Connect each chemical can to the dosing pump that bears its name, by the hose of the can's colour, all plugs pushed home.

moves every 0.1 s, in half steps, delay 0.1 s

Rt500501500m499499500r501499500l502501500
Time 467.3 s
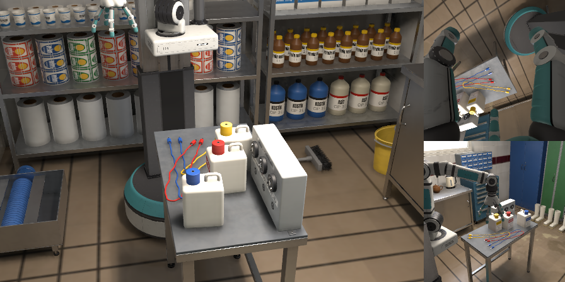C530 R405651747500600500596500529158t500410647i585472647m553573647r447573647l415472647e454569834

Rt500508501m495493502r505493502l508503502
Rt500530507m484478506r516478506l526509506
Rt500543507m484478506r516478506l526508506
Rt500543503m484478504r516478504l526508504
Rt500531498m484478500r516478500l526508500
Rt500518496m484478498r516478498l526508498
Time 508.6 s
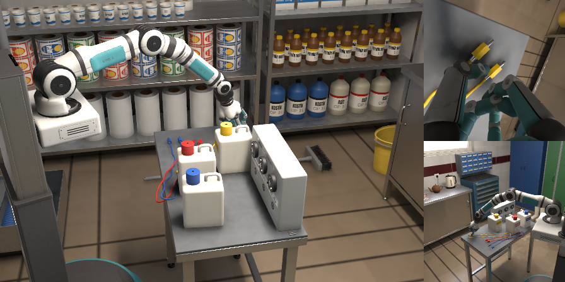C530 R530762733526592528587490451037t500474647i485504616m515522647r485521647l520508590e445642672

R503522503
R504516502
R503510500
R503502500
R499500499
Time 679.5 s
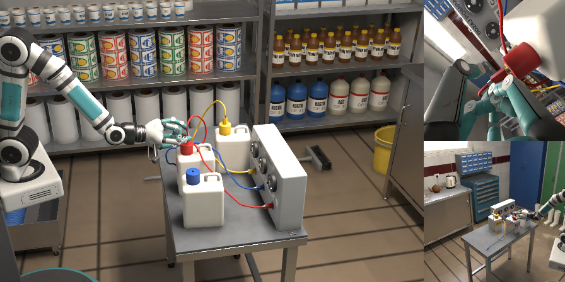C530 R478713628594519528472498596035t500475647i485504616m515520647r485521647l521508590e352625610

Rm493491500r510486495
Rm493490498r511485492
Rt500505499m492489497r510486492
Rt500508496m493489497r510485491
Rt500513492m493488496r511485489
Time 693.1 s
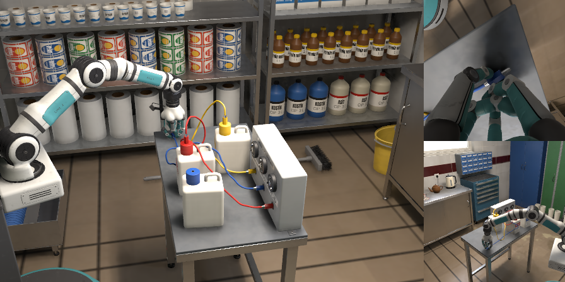C530 R461767727498600504596501530014t500485647i485504616m507512650r493514649l521508590e392666661

hold
hold
R503488489503508503500t500505495
R508466479506516503500t500501497
R514446465508526503500t500498498
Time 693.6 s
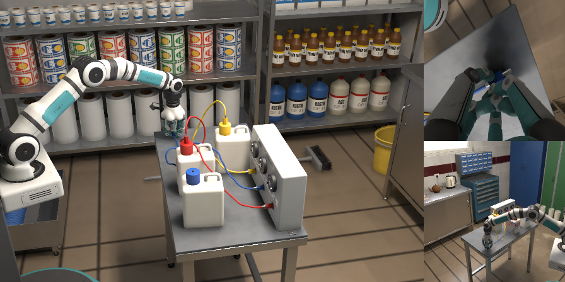C530 R462765725497600506597501524013t500485645i485504616m508512651r494514650l521508590e392664659

R513442461511532503500t500500497m492487494r504493498
R509462472508522503500t500505495r505495498
Rt500511493r506495498
hold
R499498499500500500500t500519490m492489494r506494497
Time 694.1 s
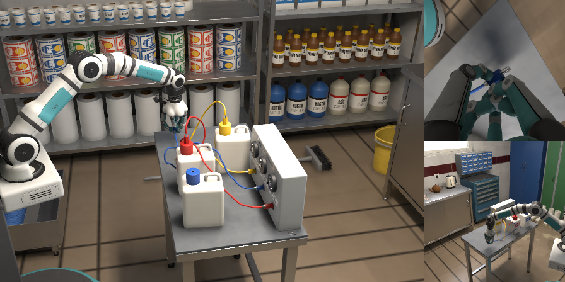C530 R464757720496599512600503509011t500485642i485504616m508510651r495512650l521508590e391658653

Rt500524484m492488494
Rt500526482m493487494r505492497
Rt500525481r504490496
Rm494483493
Rt500517485m495481493r502486495
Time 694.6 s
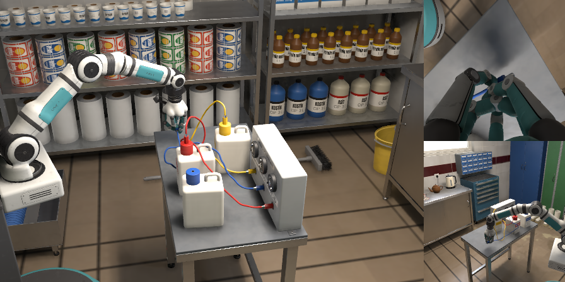C530 R464757720496599512600502509013t500495639i485504616m509517654r496519653l521508590e391658653

hold
hold
R501476475508516503500
R503454451517534506500
R501440434522550509500
R497442429526562514500
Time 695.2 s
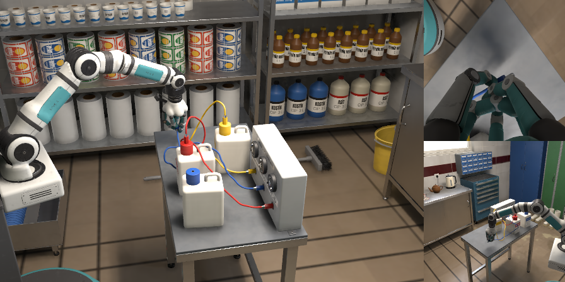C530 R464752716496598518600504497013t500495639i485504616m509517654r496519653l521508590e389653648

R495444425528568515500
R493448422528570518500
R491450418526570519500
R490450413525570521500
R489448409526570522500
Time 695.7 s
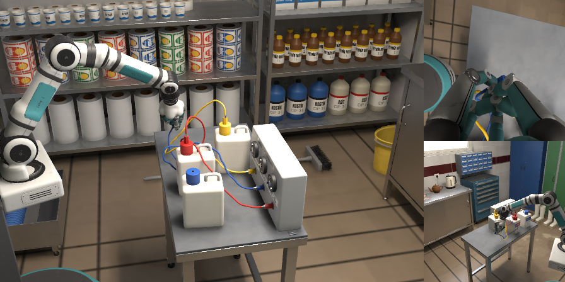C530 R463737694503589545574528439013t500495639i485504616m509517654r496519653l521508590e375634627

R486448406526570522500
R486450403529568522500
R485450402530568524500
R482450402532566525500
R479450402533564524500
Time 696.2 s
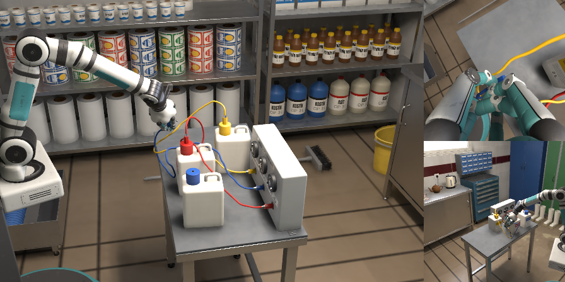C530 R460723669521577561515559421013t500495639i485504616m510517654r496519653l521508590e357626613

R478452403536562524500
R478452406539560524500
R480454409542558521500
R483458409542556518500
R486466409543552517500
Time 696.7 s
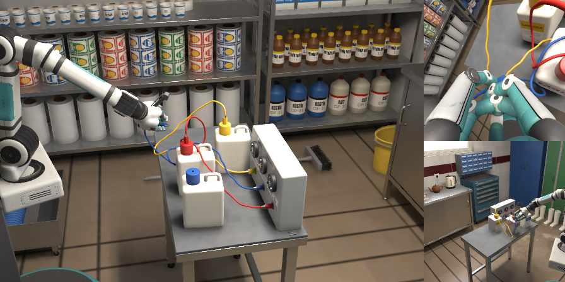C530 R455709643544559568462581454013t500495639i485504616m509517654r496519653l521508590e338623610

R492472409545552516500
R502480408549550514500
R510486408551548513500
R521496412551546513500
R529500420549542511500
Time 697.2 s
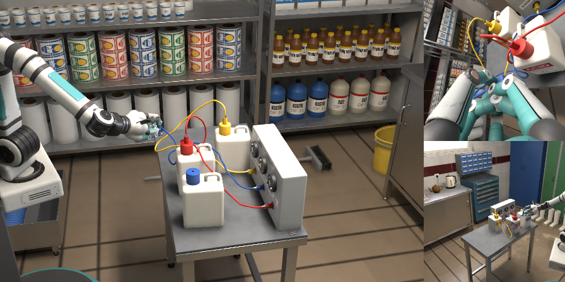C530 R456703619568537563442580516013t500495639i485504616m509517654r496519653l521508590e336623610

R532500435545534510500
R527500450538526508500
R515500472523516504500
R505500490
hold
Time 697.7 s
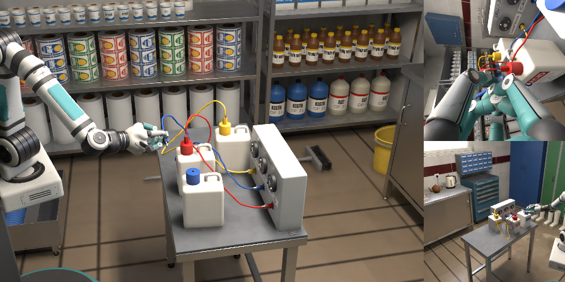C530 R463703605580523555445565553013t500495639i485504616m510517654r496519653l521508590e342624607

hold
hold
hold
R500500503
hold
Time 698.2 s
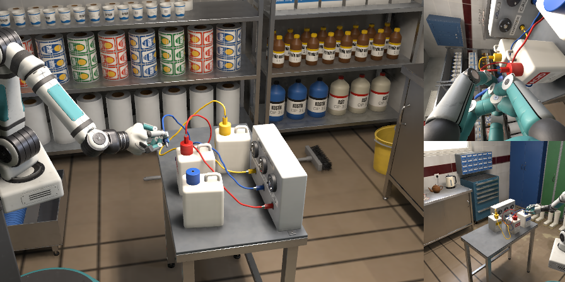C530 R463703605581523555446565553013t500495638i485504616m510517654r496519653l521508590e342624607

R500500503
hold
hold
hold
R519502477513506502500
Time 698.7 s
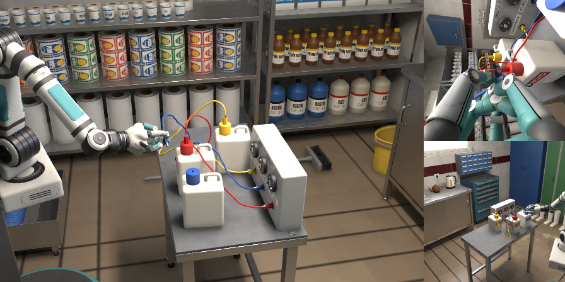C530 R463703606581523555446565553013t500495639i485504616m510517654r496519653l521508590e342624607

R538504453527514502500
R549510444545526504500
R547514445559534505500
R549514444565536502500
R552514438565534499500
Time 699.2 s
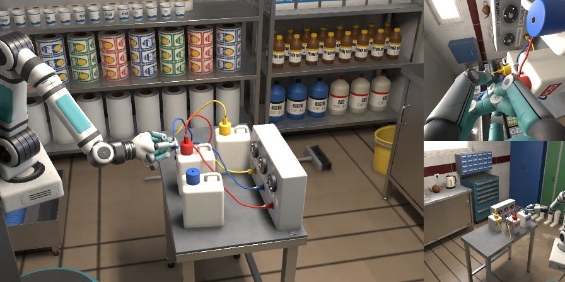C530 R474705593590508543458538582013t500495638i485504616m510517654r496519653l521508590e358627598

R549510441561530498500
R541506450552526497500
R527514467537518498500
R513526482523512498500
R505520490
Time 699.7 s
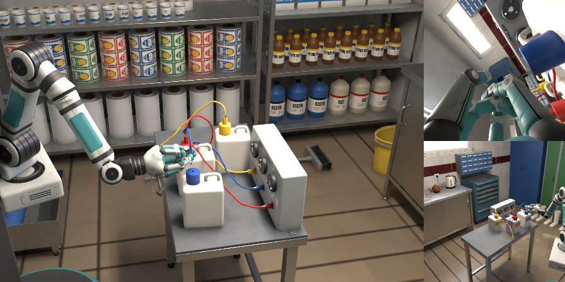C530 R485708580597492521478496598014t500495638i485504616m510516654r496519653l521508590e371632593

hold
hold
hold
hold
hold
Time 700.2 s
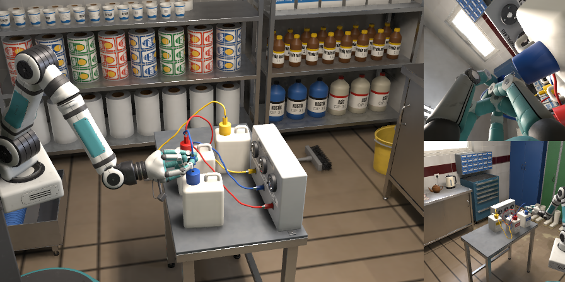C530 R485710579598490519480494598014t500495639i485504616m510516654r496519653l521508590e372633592

R499498499501500499500
R497504497507500499500
R496510496511500500500
R497510497510500499500
R497508500506500500500
R499508501503500500500
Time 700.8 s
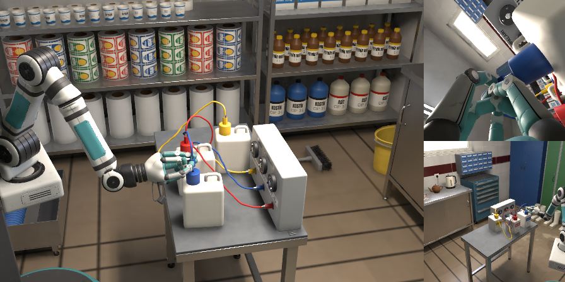C530 R485712578598489519480488597013t500495638i485504616m510517654r496520653l521508590e374634591

R497510500
R499512499
R499512499
R497514500
R497514500
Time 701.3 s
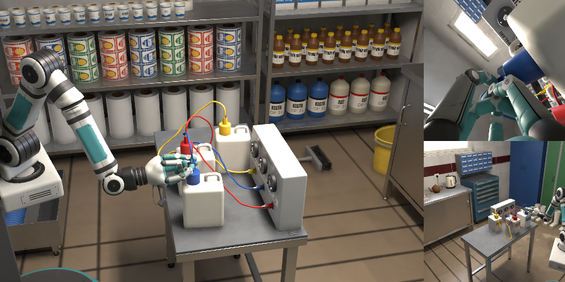C530 R485715578598488519480487597013t500495638i485504616m509517654r496519653l521508590e376635590

R497516500
R497512500
hold
hold
R499504501
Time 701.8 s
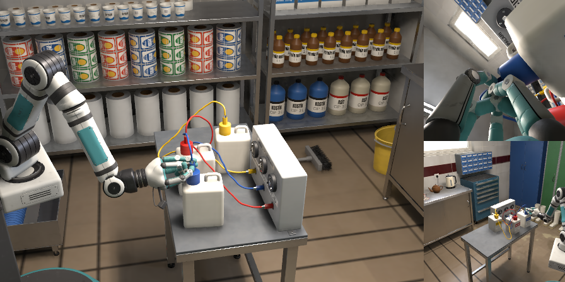C530 R485716578597488519480487597013t500495638i485504616m509517654r495519653l521508590e378636589

R500498500
hold
hold
Rt500491501m504497499r500499500
Rt500481503m512505501r489506501
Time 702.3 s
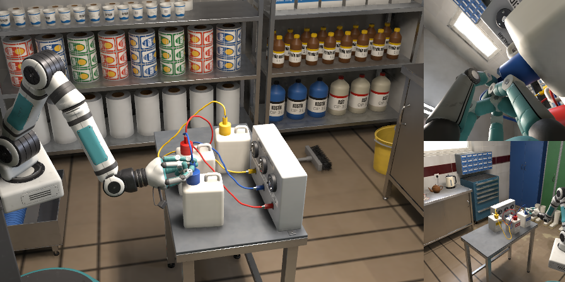C530 R485716578598489519480487597014t500495638i485504616m509517654r495520653l521508590e377636590

Rt500481502m514504501r485503501
Rt500481501m514504501r483501501
Rt500493502m513505500r487504500
Rt500500503m512505500r501501498
Rt500504503m512506500r508499497
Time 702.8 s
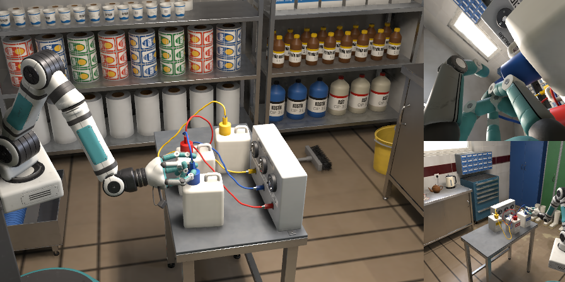C530 R485716578598488519480486597041t500473641i485504616m517521654r479523654l521508590e377636590

Rt500503502m510507499r510497497
Rm508508498
Rm507509498r507496497
Rm505510497r508495496
Rm499505497r509493496
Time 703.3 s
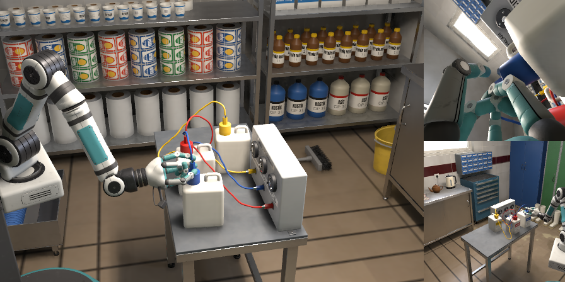C530 R485716578598489519480487597045t500477644i485504616m527534652r488522651l521508590e377636590

Rt500497503m497501497r497502498
Rm489487496r489506499
Rm491486497r487504499
Rm492488498r487504498
Rm494489497r500498497
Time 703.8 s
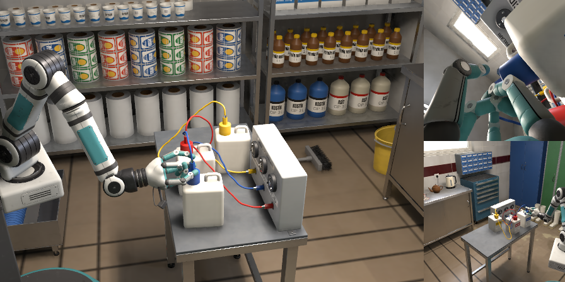C530 R485716578598489519480487597045t500474647i485504616m518526648r479525649l521508590e377636590

Rm494488497r506497498
Rm495487496r508496499
Rm497489497
Rm499492497
Rm502496498
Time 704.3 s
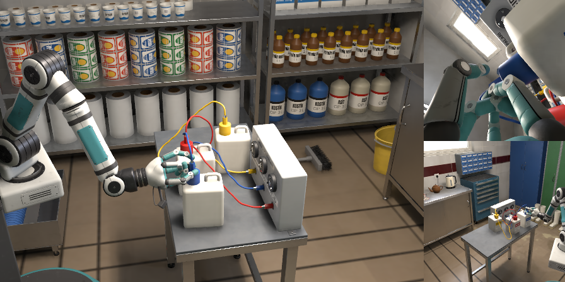C530 R485716579598489519480487597035t500473647i485504616m513518646r483522647l521508590e377636590

Rm505499498r501500500
Rm507502499r501500500
Rm508504499
Rm508505500
R497500500499498501500m507505502
R497498503496494504500m505503504r500498499
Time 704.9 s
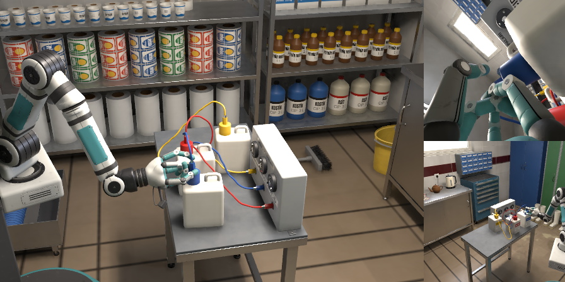C530 R485716578598489519480487597039t500473647i485504616m518523645r484522647l521508590e377636590

R496494501493488507500m500498503r500497499
R494490503490480510500m495492502r500496498
R494488503485474514500m492490500r500498499
R496486501482470516500m493493498r501500500
R497488500481468518500m498500498r500502501
